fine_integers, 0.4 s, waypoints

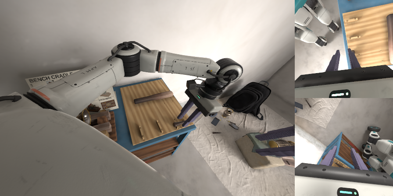R 477 -277 175, 2 26 -96, -100 7 0, 56. L 423 20 174, -22 18 -96, 66 75 -2, 32. Base. Head 31 47. Camera 138 41 583, 58 35 -74, 52 -86 0
47723,-27718,17487,-19977,21480,2643,5583,42334,1990,17385,-10179,-26755,-1238,3211,0,0,0,5440,8280

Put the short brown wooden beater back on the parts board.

done
